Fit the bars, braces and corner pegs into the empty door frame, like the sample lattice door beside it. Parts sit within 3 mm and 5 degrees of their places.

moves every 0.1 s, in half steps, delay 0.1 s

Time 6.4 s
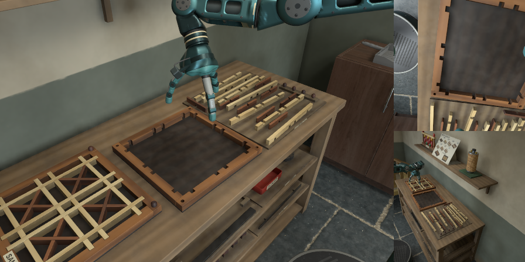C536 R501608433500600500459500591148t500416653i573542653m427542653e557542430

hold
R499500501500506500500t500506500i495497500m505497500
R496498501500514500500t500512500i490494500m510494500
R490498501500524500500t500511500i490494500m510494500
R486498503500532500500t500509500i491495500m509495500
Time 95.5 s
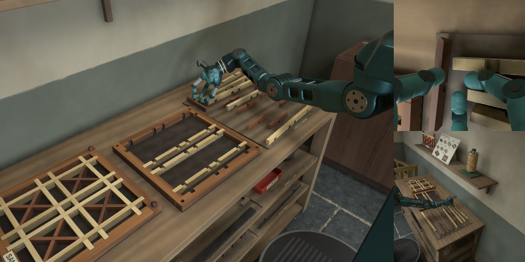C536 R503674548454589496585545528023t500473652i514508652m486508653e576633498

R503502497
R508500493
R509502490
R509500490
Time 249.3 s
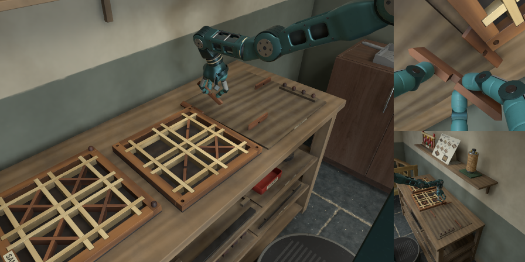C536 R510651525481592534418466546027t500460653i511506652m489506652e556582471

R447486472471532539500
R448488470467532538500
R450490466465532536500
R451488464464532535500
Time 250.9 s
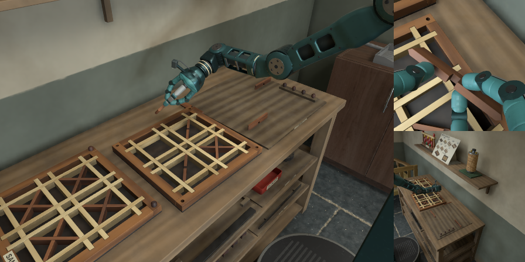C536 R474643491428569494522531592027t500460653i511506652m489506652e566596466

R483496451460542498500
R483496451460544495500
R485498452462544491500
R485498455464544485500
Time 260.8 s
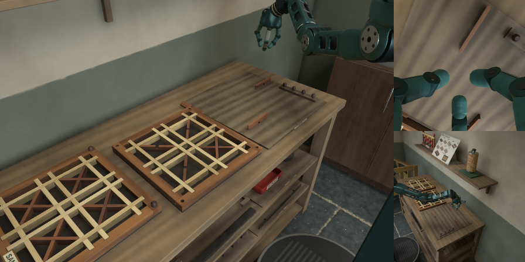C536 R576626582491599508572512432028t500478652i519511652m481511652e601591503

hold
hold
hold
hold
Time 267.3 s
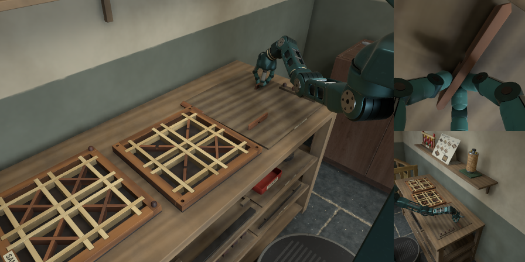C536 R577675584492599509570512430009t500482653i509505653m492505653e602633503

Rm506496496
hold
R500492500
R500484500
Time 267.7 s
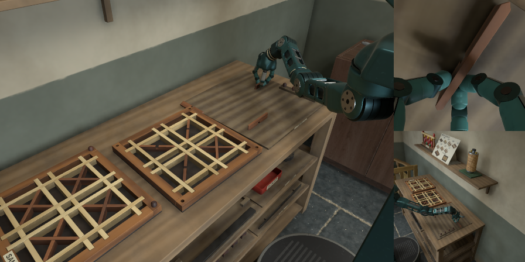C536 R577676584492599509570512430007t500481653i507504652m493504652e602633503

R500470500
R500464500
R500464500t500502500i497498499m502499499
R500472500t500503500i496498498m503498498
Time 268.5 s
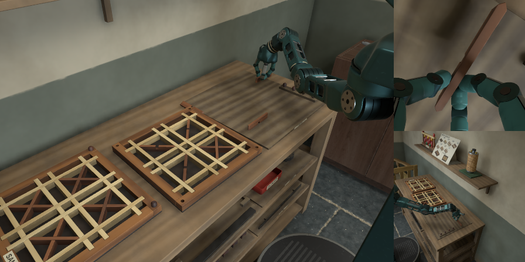C536 R577667584492599509570512430007t500481653i507504652m493504652e602630504

R497498497m503498498
R485492483500498500500i496498497m505497497
R469486465500494500500t500506497i495497497m506497497
R449482443499490499500i494497496m506496496
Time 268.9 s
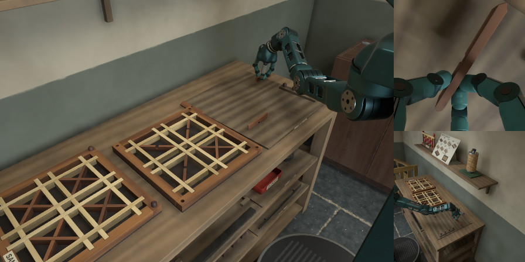C536 R576666582491599509571512431007t500481653i507504652m493504652e602631503

R432482427500486497500
R425484417501486499500
R426488415500486500500
R426490415499486499500
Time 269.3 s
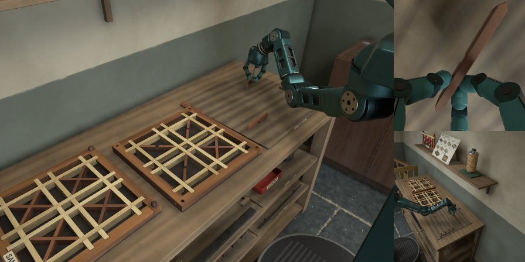C536 R562662567492599509577512438006t500481653i507504651m493504651e595641498

R425490417499484499500t500502499
R423492415501484499500t500503499
R423492415501486499500
R425494417499486499500t500506498
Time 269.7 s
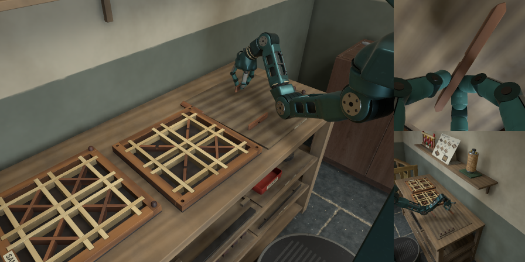C536 R546660549492599509584512447007t500480653i507504651m494504651e586649490

R426494418499486499500t500508497
R425496417500486500500t500509496
R426498415500486500500t500509496
R426500415501484499500t500509496
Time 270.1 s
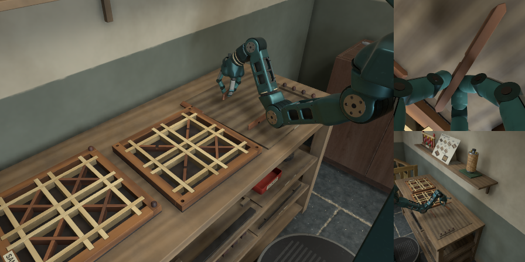C536 R530659532491599509589512455006t500481653i507504651m494504651e576652483

R425498417501484499500t500509496
R423500415500486500500i496498498m504498498
R425502417500486500500
R425502417501486499500
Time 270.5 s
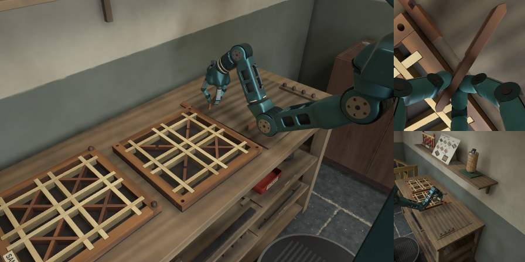C536 R515659514491599508593511465006t500482653i507504651m493504651e566654474

R425502417501486499500
R426504415500486500500
R426506415500484500500
R426506418503486500500
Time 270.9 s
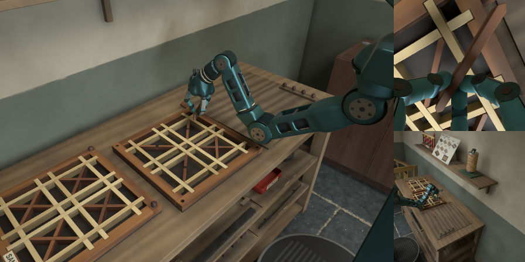C536 R499660497491599508596511475006t500482653i507504651m493504651e557655464

R425508417503486500500
R425510417501486501500
R426510415500486500500
R427510417500486500500
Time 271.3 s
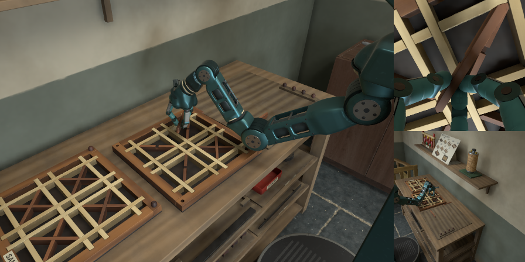C536 R483662479491599509598510485006t500482653i507504651m493504651e550653453

R427512420501486501500
R438516429501486501500
R449514443501488501500
R464514460
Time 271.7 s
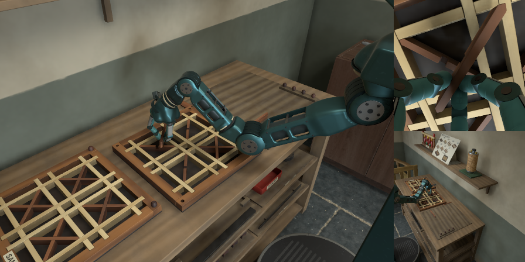C536 R469665463490599509599510495006t500482653i507504651m493504651e543650444

R475512474501496501500
R488506486
hold
hold
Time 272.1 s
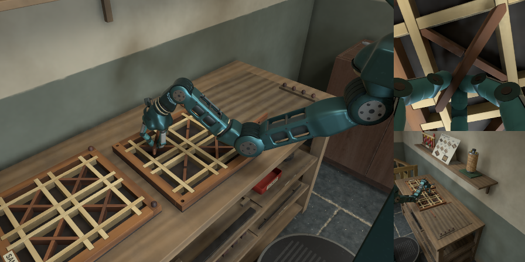C536 R465667458490599509599510498006t500482653i507504651m493504651e541648440

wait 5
R501500501
hold
hold
hold
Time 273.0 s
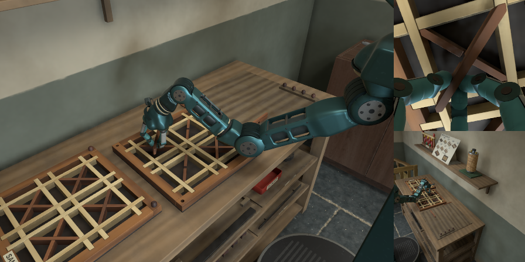C536 R465667459490599509599511498006t500482653i507504651m493504651e542649440

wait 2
Re503496500
Re506492500
R501502499e507488498
Re510488498
Re510484498
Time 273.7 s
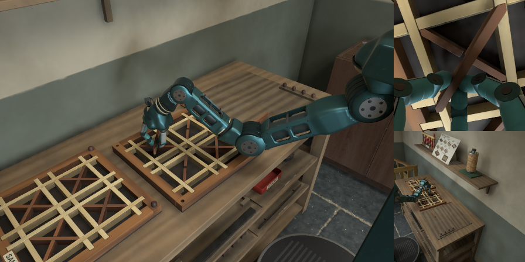C536 R465667459490599509599511498006t500482653i507504651m493504651e542647440

Re510482498
Re510480498
Re513478498
Re513474498
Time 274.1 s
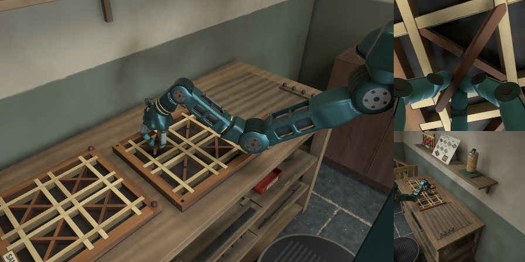C536 R465667458490599509599510498006t500482653i507504651m493504651e545644439

Re513472498
Re513472498
Re513470498
Re513470498
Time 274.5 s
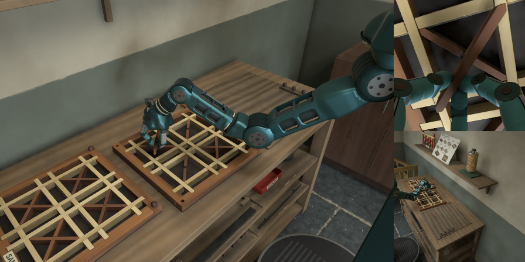C536 R465667458490599509599510498006t500482653i507504651m493504651e547638439

Re510468498
Re510468498
Re510468498
Re508468500
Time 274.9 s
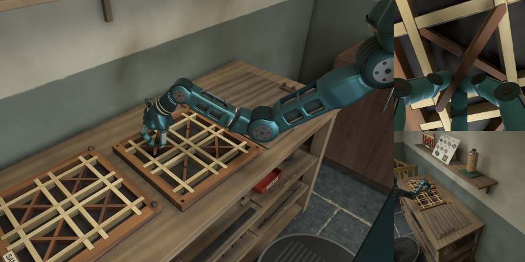C536 R465667458490599509599510498006t500482653i507504651m493504651e550631438

Re507472498
R500500500e506474500
Re503476500
R500498500e503478500
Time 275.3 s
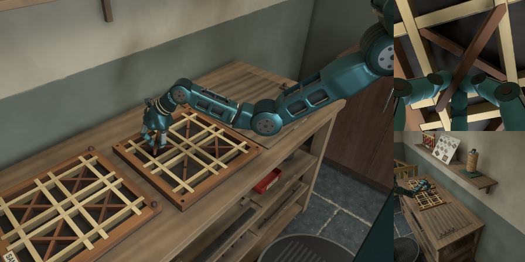C536 R465667458490599509599510498006t500482653i507504651m493504651e551625438

R500498500e503484500
Re501488501
hold
hold
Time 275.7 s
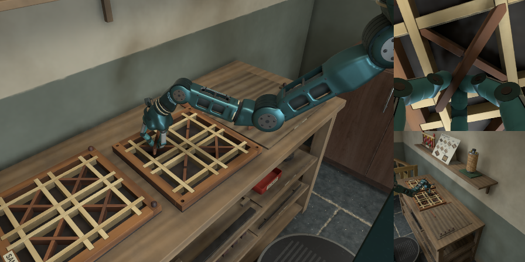C536 R465667458490599509599511498006t500482653i507504651m493504651e552621438

hold
R499508501504500496500
R497516500507500493500
R496514499506500494500
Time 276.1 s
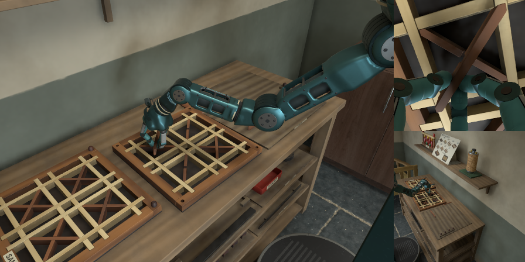C536 R465668459491599510600509498006t500482653i507504651m493504651e551621437

R497508500
R500510500
R500510500
R501508499
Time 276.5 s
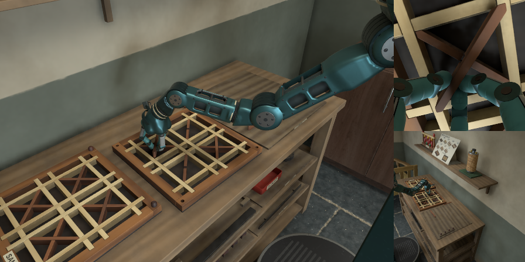C536 R464670459493599513600507498006t500482653i507504651m493504651e550619437

hold
hold
hold
R500504500
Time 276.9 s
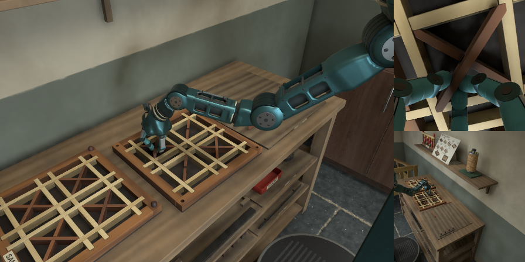C536 R464672458493599513600507498006t500482653i507504651m493504652e550620437

R501508501
R500510500
R500508500
hold
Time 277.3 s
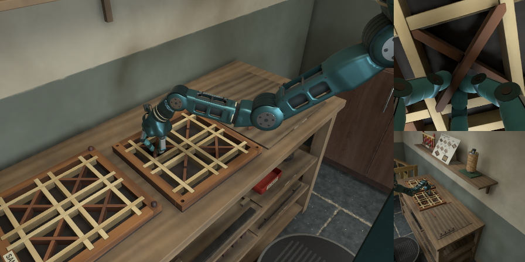C536 R465673459493599513600507498006t500482653i507504651m493504652e550620437

hold
hold
Rt500497499i503502500m497502500
hold
Rt500496499
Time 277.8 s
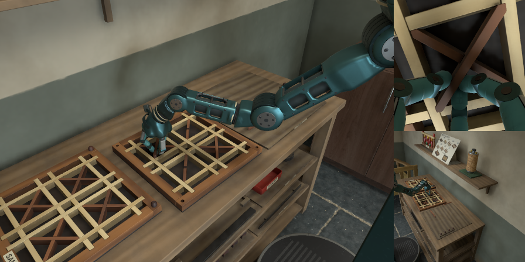C536 R465673458493599513600507498007t500481653i507504651m493504651e550620437

Rt500496499i503502500m497502500
Rt500496500i502501500m498501500
Rt500498501i501500501m499500501
Rt500500501
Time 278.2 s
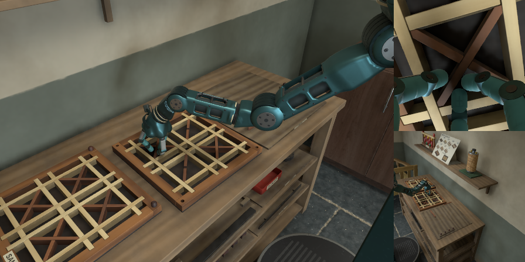C536 R465673458493599513600507498017t500475651i511506651m489506651e550620437

Rt500501501
hold
Rt500501500
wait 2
R500482500
R503468503
R524466515502504510500
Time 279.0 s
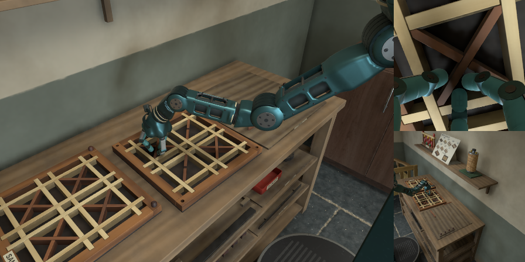C536 R465672458493599512600507498016t500476652i511506652m489506652e550620437

R554476527503510517500
R580482538503516523500
R593482545505518527500
R599486547505520527500
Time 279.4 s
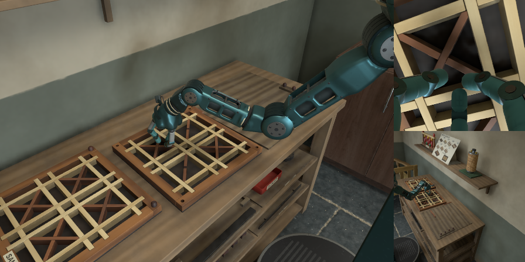C536 R474666463484598515598518493016t500476652i511506652m489506652e562630437

R599490547506520525500
R597492549505520521500
R597494549505520518500
R596494547505518513500
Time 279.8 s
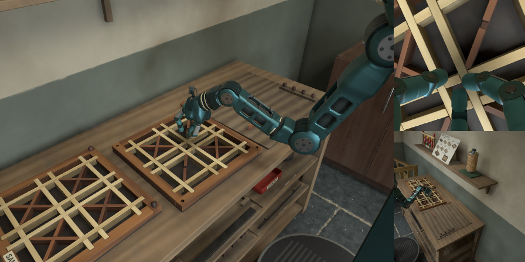C536 R494664473468592522591536480016t500476652i511506652m489506652e584642434

R596496547503518508500
R593496547500520503500
R594498549499520499500
R593500547497518494500
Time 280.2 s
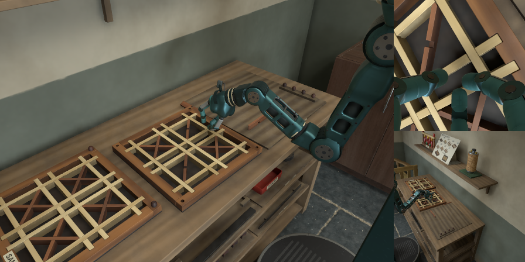C536 R514662483465589528585543469016t500476652i511506652m489506652e600646430

R593500550494520492500
R593500550490520488500
R592502549485520483500
R592504549483518481500
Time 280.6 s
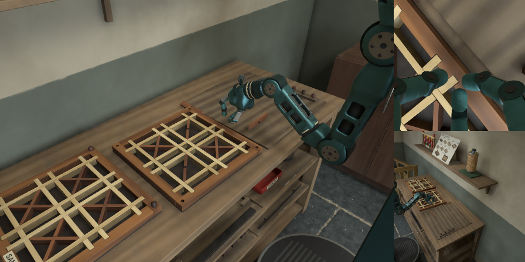C536 R534662494473592528581537455016t500476652i511506652m489506652e605647429

R590506550480518481500
R589506549475520479500
R585508548474518481500
R573508542477516484500
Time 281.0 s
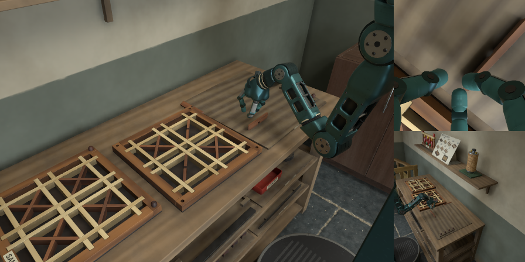C536 R553664503489598516578519440016t500476652i511506652m489506652e603646437

R557508533481512488500
R542508523486508492500
R529508513490506493500
R516506507
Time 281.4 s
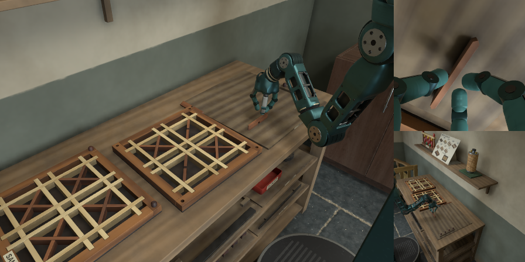C536 R566665510498600502573503432016t500476652i511506652m489506652e602643446

R506502503499502499500
hold
hold
hold
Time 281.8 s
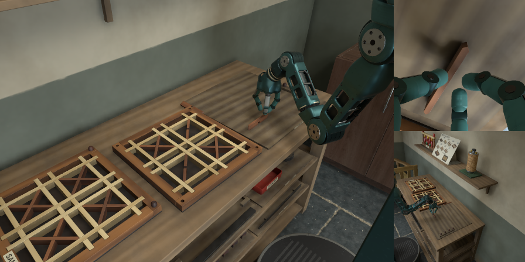C536 R568666511500600500572500431016t500476652i511506652m489506652e602643447

R497500500
hold
hold
R499500501
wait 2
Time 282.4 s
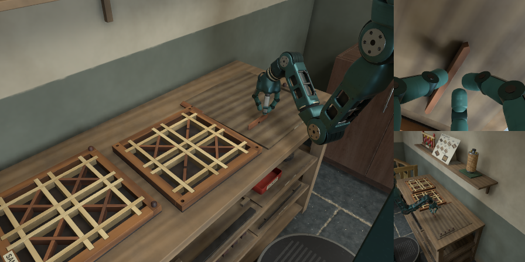C536 R568666511500600500572500431016t500476652i511506652m489506652e602643447

R501512501
R500524503
R500532503
R500530500
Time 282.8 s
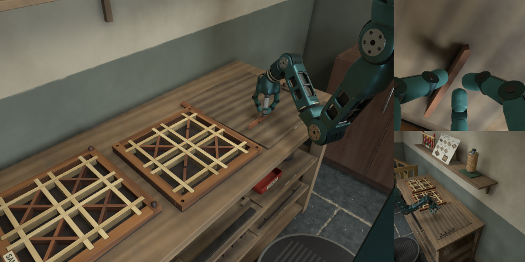C536 R568669512500600500572500431016t500476652i511506652m489506652e602643446

R501524499
R500518500
hold
hold
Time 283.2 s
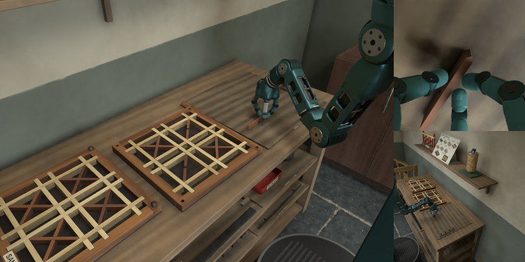C536 R568674512500600500572500431016t500476652i511506652m489506652e603644444

hold
Rt500505500i497498499m504498499
hold
Rt500505500i497498499
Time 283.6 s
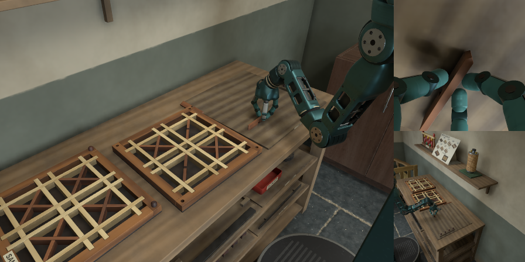C536 R568674512500600500572500431014t500477652i510506652m490506652e603644444

Rt500503500i497498500m504498499
Rt500505499
Rt500506499
Rt500507498i496498499m504497499
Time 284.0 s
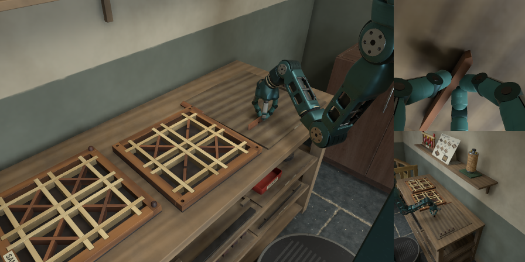C536 R568674512500600500572500431008t500481653i508504652m493504652e603644444

Rt500508497i495497498m505497498
Rt500507497i494497497m506496497
Rt500506497
hold
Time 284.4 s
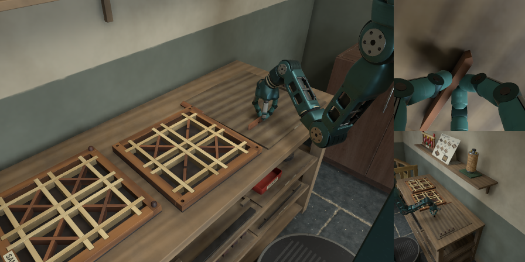C536 R568674512500600500572500431007t500482653i507504653m493504653e603644444

hold
R500494500
R500484500
R500472500
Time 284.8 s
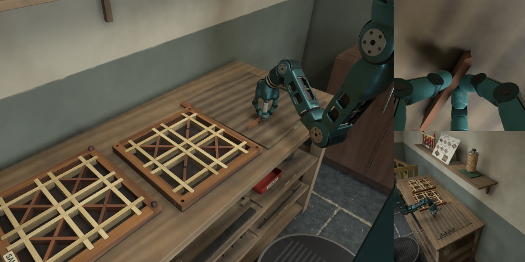C536 R568673512500600500572500431007t500481653i507504653m493504653e603644444

R500464500
R500464500
R500472500
R500484500
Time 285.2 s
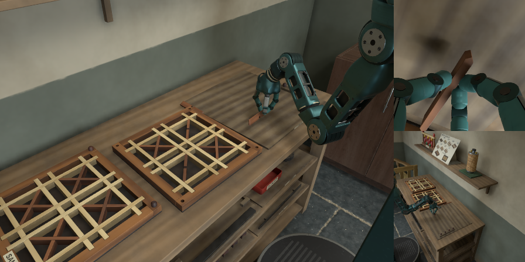C536 R568667512500600500572500431007t500481653i507504653m493504653e602643447

hold
hold
hold
R484492488500488500500
R470484474500476500500
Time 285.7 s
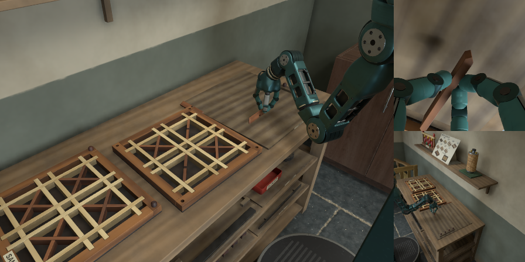C536 R568665512500600500572500431007t500481653i507504653m493504653e602643448

R450480457500460500500
R435480446499450501500
R428484439499444501500
R428488439499444501500
